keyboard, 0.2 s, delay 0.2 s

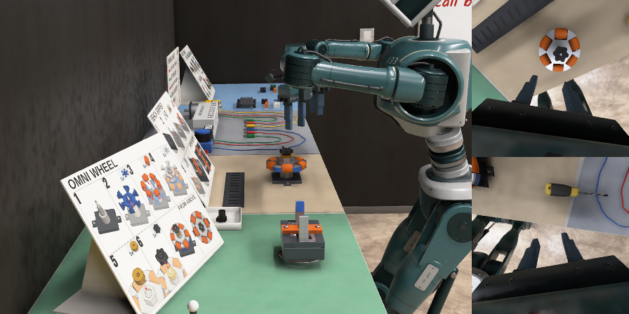R 267 434 2315, 0 100 -1, -35 1 94, 44. L 170 418 2014, 0 100 0, 67 0 74, 50. Base. Camera 1454, 0 25 97, 100 2 0

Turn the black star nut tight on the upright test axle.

esc
